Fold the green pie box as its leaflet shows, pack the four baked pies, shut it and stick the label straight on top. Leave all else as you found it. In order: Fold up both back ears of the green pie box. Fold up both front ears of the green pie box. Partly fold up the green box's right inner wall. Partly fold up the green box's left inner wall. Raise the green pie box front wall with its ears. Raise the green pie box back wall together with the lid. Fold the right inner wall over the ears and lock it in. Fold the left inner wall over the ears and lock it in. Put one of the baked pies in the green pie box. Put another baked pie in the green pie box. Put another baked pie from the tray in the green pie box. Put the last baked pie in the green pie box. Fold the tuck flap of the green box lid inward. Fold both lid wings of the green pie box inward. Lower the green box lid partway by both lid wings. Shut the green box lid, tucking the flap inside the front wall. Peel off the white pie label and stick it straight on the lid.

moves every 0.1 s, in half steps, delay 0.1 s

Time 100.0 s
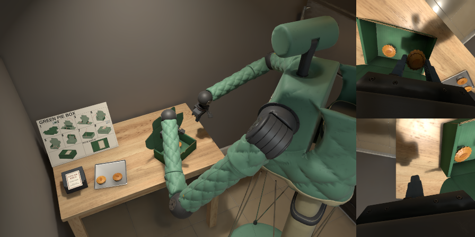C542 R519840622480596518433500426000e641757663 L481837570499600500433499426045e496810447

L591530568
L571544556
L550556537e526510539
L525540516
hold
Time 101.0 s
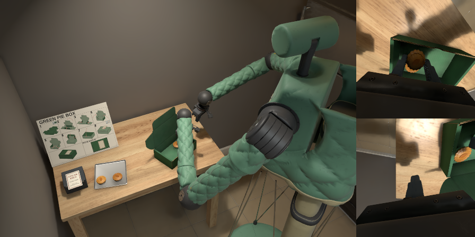C542 R519840622480596518433500426000e641757663 L498851583499600500433499426045e505815458

L498562496
L499552494
L501540496
L500534497
L500518497
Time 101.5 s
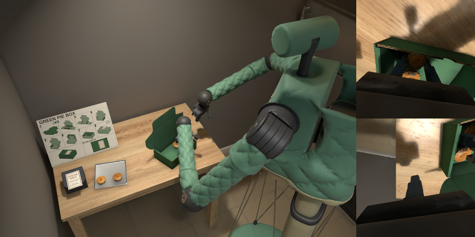C542 R519840622480596518433500426000e641757663 L498865582500600500433500426045e508817456

L501504498
hold
hold
L500498497
hold
hold
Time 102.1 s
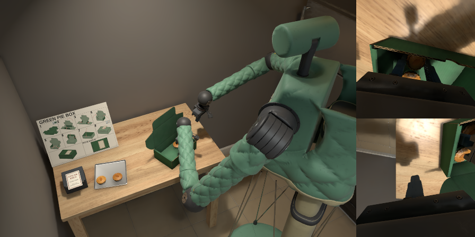C542 R519840622480596518433500426000e641758663 L498865582500600500433500426045e508817456

hold
hold
L501496498
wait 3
L501496496500500500522
hold
hold
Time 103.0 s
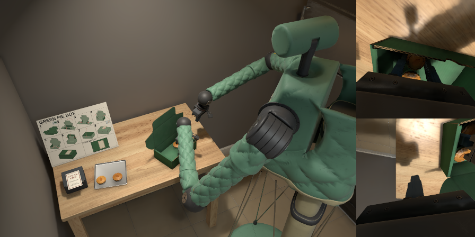C542 R519840622480596518433500426000e641757663 L498865582500600500433500426067e508817456

hold
L501494498
L501458498
L498416496
L481404476
L461420448
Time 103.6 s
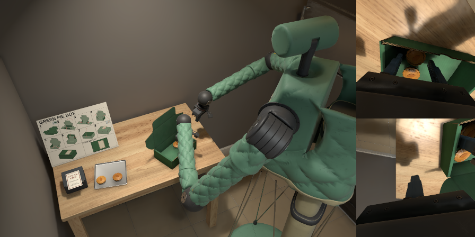C542 R519840622480596518433500426000e641757663 L497854582500600500433500426067e505815455

L441454426
L426478412500500500507
L419494412e463478430
L415498414e462474431
L410500420
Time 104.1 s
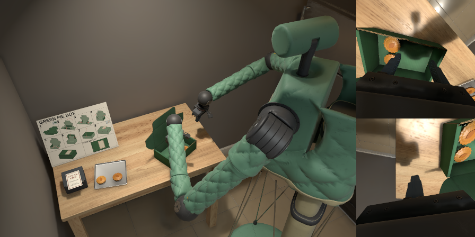C542 R519840621480596518433500426000e641757663 L479846563500600500433500426074e496810436

L411502426
L403502430
L404502435
L397504441
L394506445
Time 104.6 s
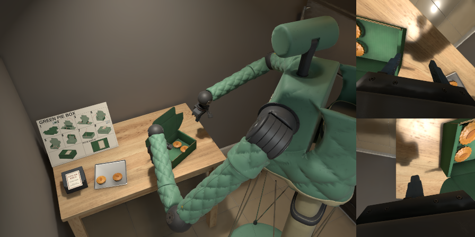C542 R519840622480596518433500426000e641757663 L454847545500600500433500426074e488804423

L390506453
L393506460
L386504465
L386506469
L384506475
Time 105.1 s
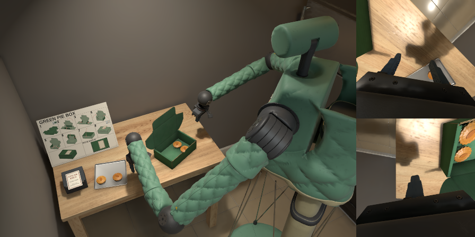C542 R519840622480596518433500426000e642757663 L425849535500600500433500426074e480796421

L386508479
L405520484
L428534489
L465530494
L490510497
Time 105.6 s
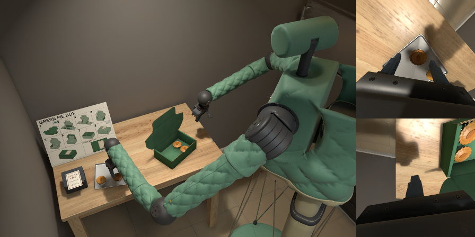C542 R519840622480596518433500426000e642757664 L400856531501600500433501426074e475792429

hold
hold
hold
hold
L497516500500500500497
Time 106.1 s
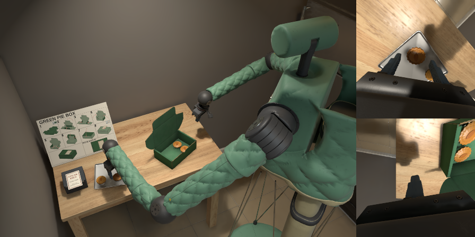C542 R519840622480596518433500426000e642757664 L400856531500600500433500426074e475792428

L496536499500500500497
L497546498
L500542497
L501524498500500500473
hold
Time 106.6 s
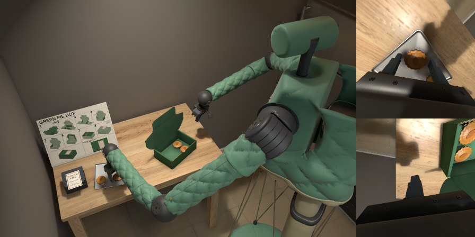C542 R519840622480596518433500426000e642757664 L399866531500600500433500426061e476794432

hold
L505492496
L522458497e493492492
L547424500e495492474
L580430503
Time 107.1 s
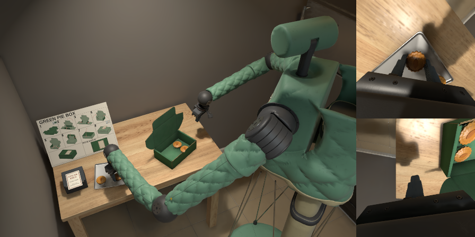C542 R519840622480596518433500426000e642757664 L401861531500600500433500426045e476793427

L612456507
L629472514
L623472522
L621472535
L617472547
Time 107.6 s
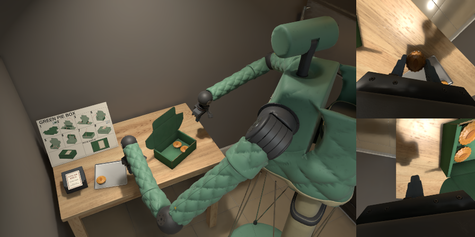C542 R519839622480596518433500426000e642757664 L431850535500600500433500426045e484799419

L609474561
L603474572
L590476583
L582480594
L572484601e509512602
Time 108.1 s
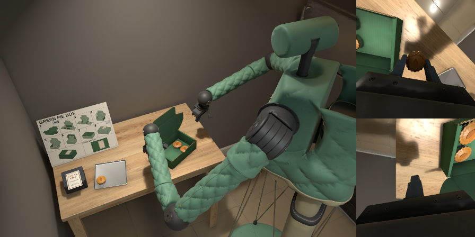C542 R519840622480596518433500426000e642757664 L457844553500600500433500426045e490806434

L562492601e509506604
L545516586e514506591
L535538564
L517532530
L507510508
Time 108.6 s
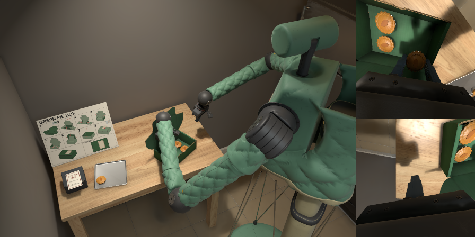C542 R519840622480596518433500426000e641757663 L471849575500600499433500426045e494808452

hold
hold
L501528496
L502556497502500501500
L502564497
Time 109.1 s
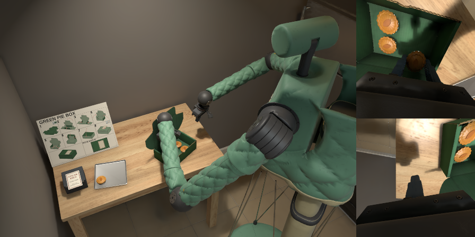C542 R519840622480596518433500426000e641757663 L471853575500600500433500426045e496810451

L500550497
L500540497
L502534497
L502518497
hold
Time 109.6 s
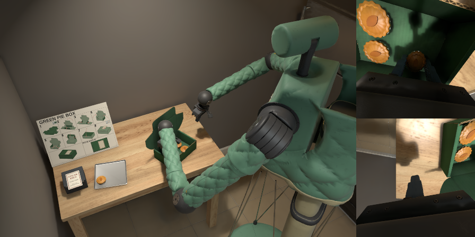C542 R519840622480596518433500426000e641757663 L471866575500600500433500426045e498811451

hold
hold
L501498498500500500522
hold
hold
L500496497
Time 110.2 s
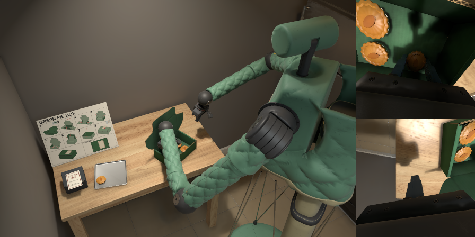C542 R519840622480596518433500426000e641757663 L471866575500600500433500426066e498811451

L500488497
L500448497
L498408493
L487404468e466478485
L472424437
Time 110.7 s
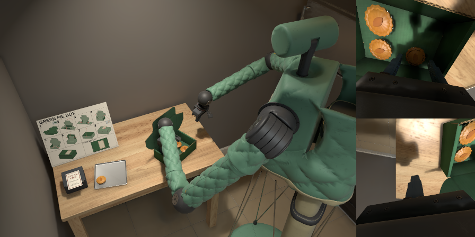C542 R519840622480596518433500426000e641757663 L470854575500600501433500426067e494809449

L457458410
L448482396498500499507
L437498400
L425498406
L416498419
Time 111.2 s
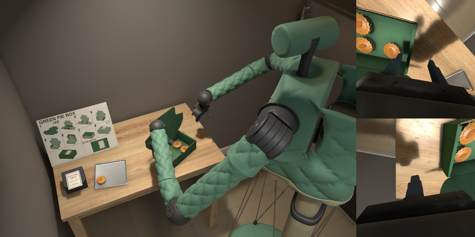C542 R519839621480596518433500426000e641757663 L457847552500600500433500426074e489805428

L407498428
L400498440
L396500449
L388500456
L389502465
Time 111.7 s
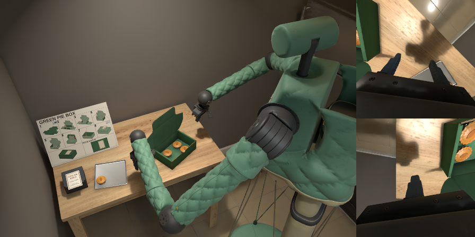C542 R519840622480596518433500426000e642757664 L430847536500600500433500426074e481797421

L386502469
L385504477
L387504481
L386504482
L387506481
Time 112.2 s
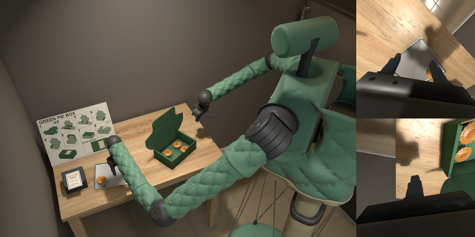C542 R519840622480596518433500426000e642757664 L399849530501600500433500426074e472789428

L390512480
L410528483
L438538486
L469528492
hold
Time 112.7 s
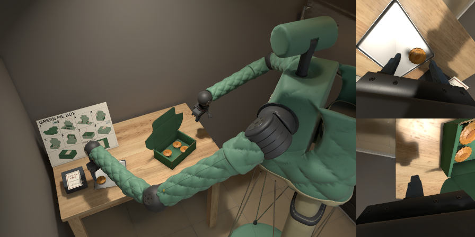C542 R519840622480596518433500426000e642757664 L376856526501600500433500426074e467783439

hold
L504498498
hold
hold
L502518501502500501497
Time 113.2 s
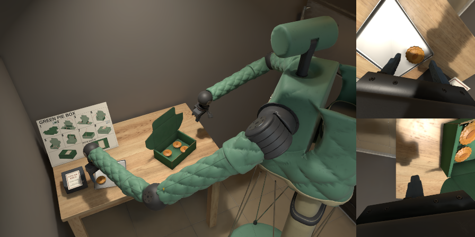C542 R519840622480596518433500426000e642757664 L375856526500600500433500426074e467783439

L502536501e499498534
L503546500e500500540
L501538498500500500472e499500542
L504526498e500500537
hold
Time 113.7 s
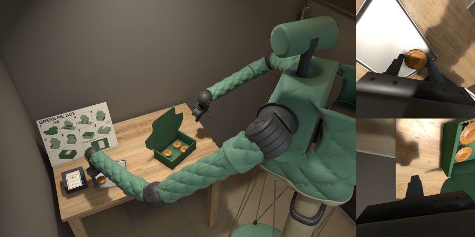C542 R519840622480596518433500426000e642757664 L375865527500600500433500426053e468784442

hold
L507502498
L523470500
L548436503
L581434506
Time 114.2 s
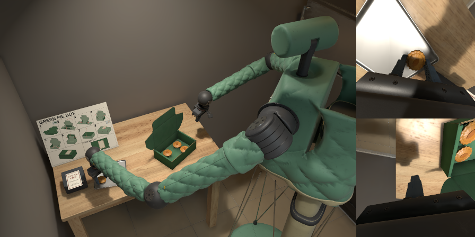C542 R519840622480597518433500426000e642757664 L378862527500600500433500426045e469785437

L612456507
L623476512
L622478517
L623480522
L624480525e528524483
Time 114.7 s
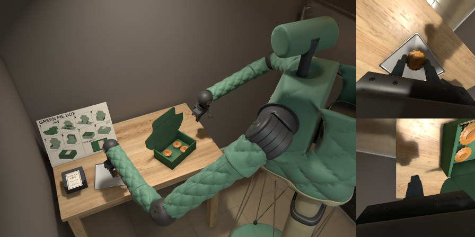C542 R519839621480596518433500426000e642757664 L407853530499600500433500426045e478794423

L621480528
L622478531
L621478538501500498500
L619478541
L616478549
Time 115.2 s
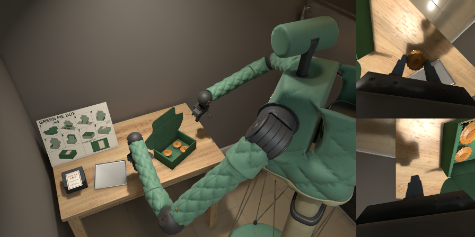C542 R519840622480596518433500426000e642757664 L438848538499600501433500426045e485801420

L612480554
L608482559
L606486562
L601488566
L597494568
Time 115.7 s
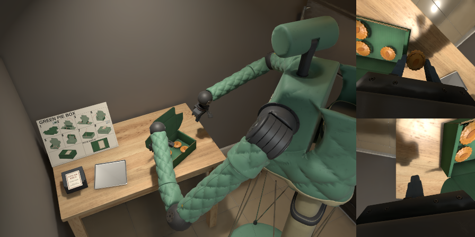C542 R519840622480596518433500426000e641757663 L467844554500600500433500426045e493808432

L578516559e523518562
L556538542
L529530522
hold
hold
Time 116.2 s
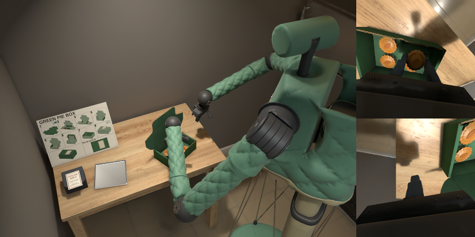C542 R519840622480596518433500426000e641757663 L482849565500600500433500426045e498812441

hold
hold
L501498498
L501514498
L499542494
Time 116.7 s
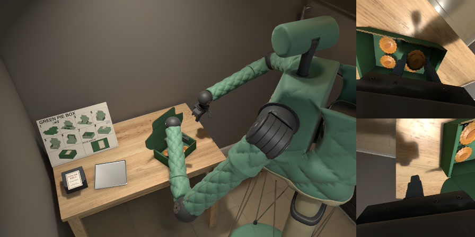C542 R519840622480596518433500426000e641757663 L482850565500600500433500426045e499812441

L499560494
L499560494
L501546496
L501538496
L501526498
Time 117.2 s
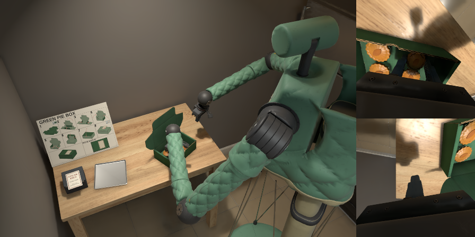C542 R519840622480596518433500426000e641757663 L482865565500600500433500426045e502814439

hold
hold
hold
L500498497
hold
hold
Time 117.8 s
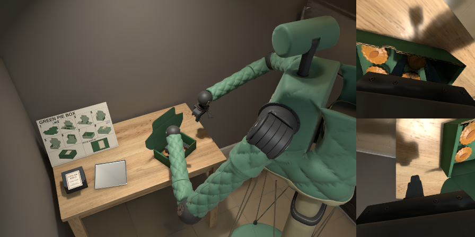C542 R519840622480596518433500426000e641757663 L482866565500600500433500426045e502815440

hold
hold
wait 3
L501496498500500500522
hold
hold
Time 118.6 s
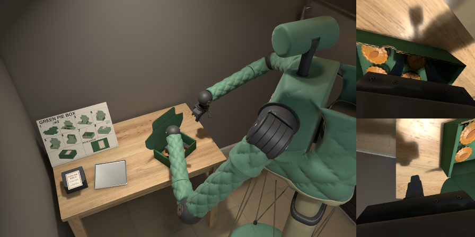C542 R519840622480596518433500426000e641757663 L482866565500600500433500426067e502815440

hold
hold
L501468496
L500422497
R486474489 L488394486
R462438477 L472394464
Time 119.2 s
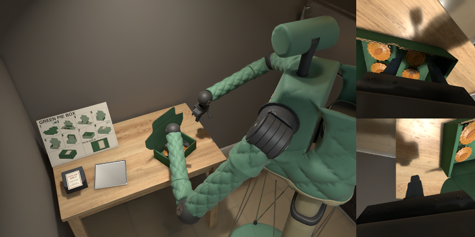C542 R519839622480596518433500426000e640757663 L482855565500600500433500426067e499813439

R445410466500500497500 L452408441
R442404464498500496500e424488501 L432422427500498500460
R440404463496500495500e420484500 L416438439501498498460
R442404467e421482498 L398452466502500497460
R441408468496500495500 L388462489502500497500
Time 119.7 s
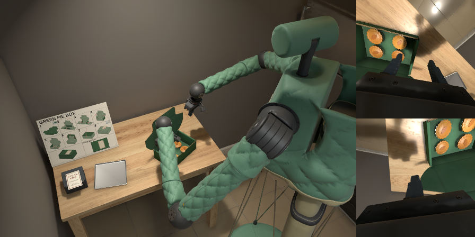C542 R504817614483597516433500426000e623754664 L465835551500600501434501425067e489805430

R439410472495500496500 L384464498505500496500
R432410474495500496500 L380464500505500496460
R428418476498500496500 L384466498505500496469
R422434464498500496500e398486476 L412470497
R421466448e398496466 L462486497
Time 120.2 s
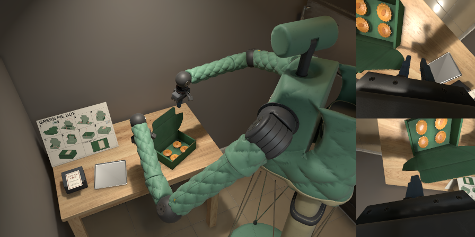C542 R486795608486598513433500426000e601749661 L434826551505600505434507425004e478796434

R430488440 L494494498
R448504443
R467506460
R488504483
hold
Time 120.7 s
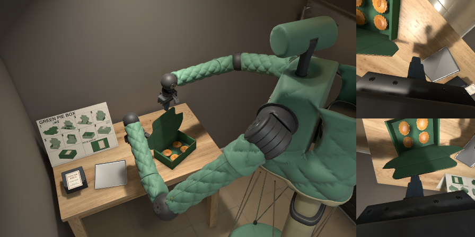C542 R471794595487598512433501426000e586751654 L431826551504600505434507426000e478795434

R504498501
hold
hold
hold
R503496500 L503496500
hold
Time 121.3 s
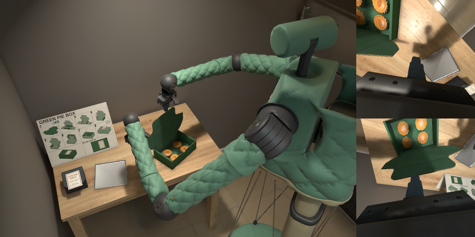C542 R471794595487598512433501426000e586752654 L431826551504600505434507425000e478795434

hold
R502498501
R499508504
R500520507497500500500
R504520501
R512512494
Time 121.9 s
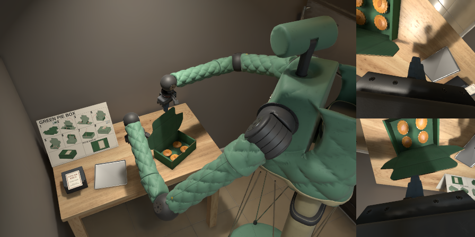C542 R471797597487599511433500426000e587753654 L432825551504600505434507426000e478795434

R518506486
R522508481498500496500
R528514476496500492500
R533520472493498490500e499514494
R536534469488498489500e503518492
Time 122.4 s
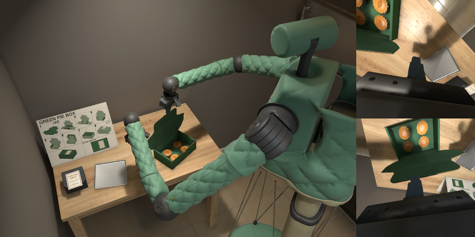C542 R476798592490599509433500426000e588755654 L432825551504600505434507426000e478795434

R534548471490500487500
R531562476490500487500
R526566479491500488500
R517558488495500494500
R512556491497500498500
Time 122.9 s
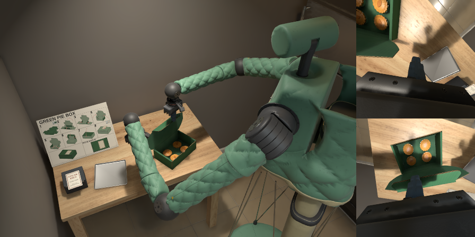C542 R483810586500600501434500425000e591761652 L431826552504600505434507426000e478795434

R504550498
R498546503
R493540510
R489534512
R488526513
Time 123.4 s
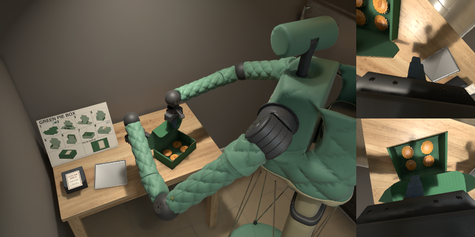C542 R483822586500600499434500425000e592766649 L432825551504600505434507425000e478795434

R496512509
R532482494e508492509
R569454484e532484524
R585454516e562480537
R584472558499500502500e585476544
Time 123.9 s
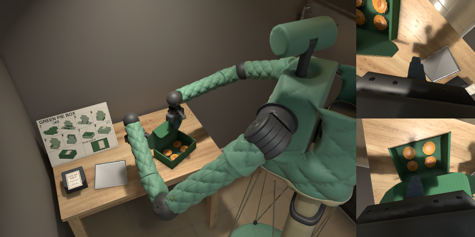C542 R489819586500600500434500425000e600763654 L431826551504600505434507426000e478795434

R573494590496500502500e598476543
R562508601495500504500e597476538 L503498502
R554516605495500504500e592474531 L507500510
R544516601495500504500 L514500518
R515520594 L517498518
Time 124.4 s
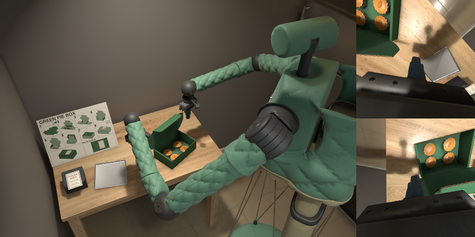C542 R507820610497600496434495425000e626756663 L433825553504600505434507426000e478796436

R479522584499500502500 L516498515
R456518559499500502500 L515498514501500498500
R454514535 L513498512
R470508517 L510498507
hold
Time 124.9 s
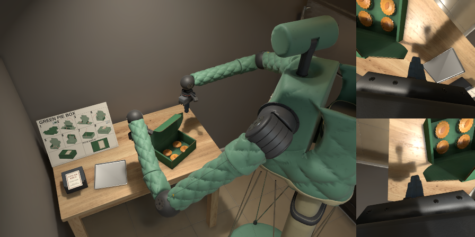C542 R500825628496600494434492426000e624756663 L436826558505600505434507426000e479797439

hold
hold
hold
hold
R498498496 L498498496
